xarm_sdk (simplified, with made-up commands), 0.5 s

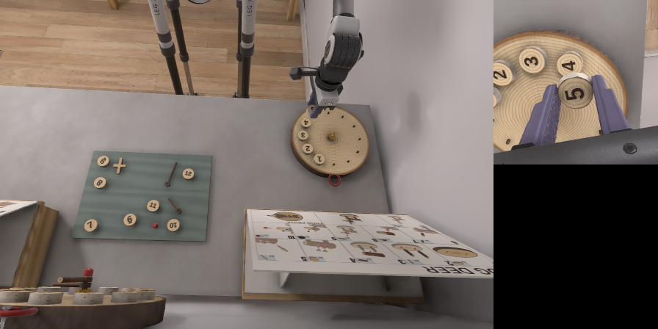R 520 326 887, 0 -1 -100, -100 -2 0, 33. Base. Camera 970 70 1558, -38 7 -92, 5 100 5
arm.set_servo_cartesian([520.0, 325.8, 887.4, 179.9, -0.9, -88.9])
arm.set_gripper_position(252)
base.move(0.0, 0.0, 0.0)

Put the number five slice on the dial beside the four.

arm.set_servo_cartesian([497.0, 356.3, 882.9, 179.9, -0.8, -91.7])
arm.set_gripper_position(167)
base.move(-0.1, 0.0, 0.0)
